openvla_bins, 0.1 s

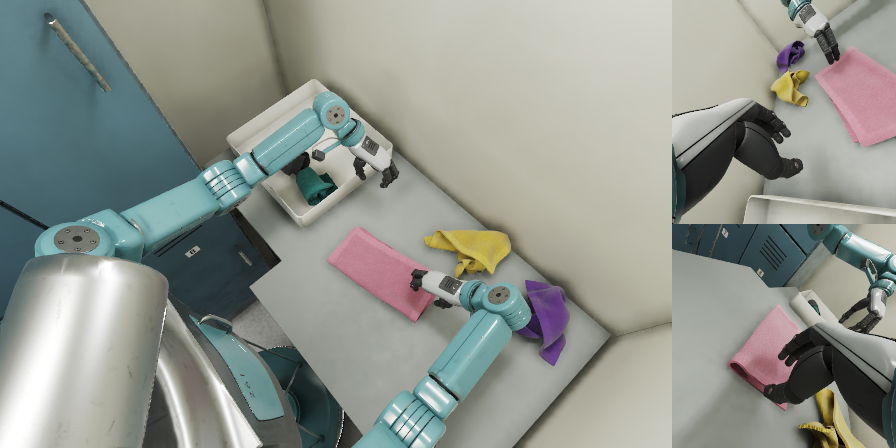R 216 166 898, -4 35 94, -76 -61 20, 44, tips 15 17 125, 21 76 125, 4 76 125. L 94 -112 952, 7 43 90, -93 -30 21, 38, tips 15 -20 124, 21 -73 125, 4 -73 125. Base. Camera 1744, -7 -43 -90

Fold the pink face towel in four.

129 129 132 128 128 128 118 128 128 128 128 128 128 128 128 128 128 128 128 128 128 128 103 128 128 128 128 128 128 128 128 128 128 128 128
